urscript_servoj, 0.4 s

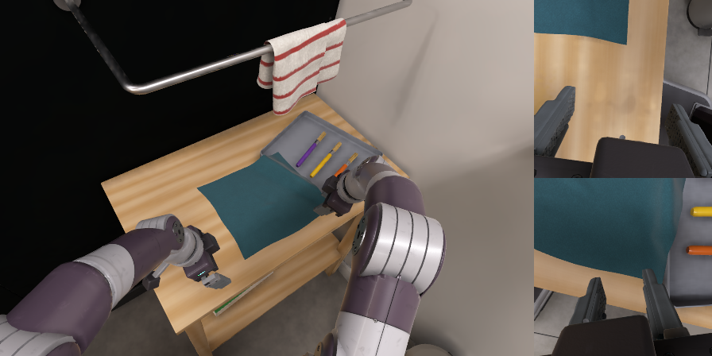R joints 37 4 41 84 27 42 -101, 440 -385 90, 34 12 -93, 67 -72 15, 40. L joints -33 -3 44 92 29 35 -69, 366 -80 85, 7 -37 -92, -98 -18 0, 94. Torso joints 633. Base. Camera 82 -50 785, 55 -25 -80, -31 -95 8
servoj([0.6434, 0.0632, 0.7209, 1.4732, 0.4782, 0.7307, -1.7565]) # right
rq_move(147) # right
servoj([-0.5767, -0.0503, 0.7727, 1.5977, 0.4988, 0.6047, -1.2019]) # left
rq_move(0) # left
set_torso([0.633])
set_base([0.000, 0.000, 0.0000])

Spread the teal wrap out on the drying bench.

servoj([0.6427, 0.0649, 0.7207, 1.4721, 0.4773, 0.7304, -1.7553]) # right
servoj([-0.5760, -0.0481, 0.7738, 1.5960, 0.5005, 0.6037, -1.2041]) # left
set_base([0.005, -0.077, 0.1039])
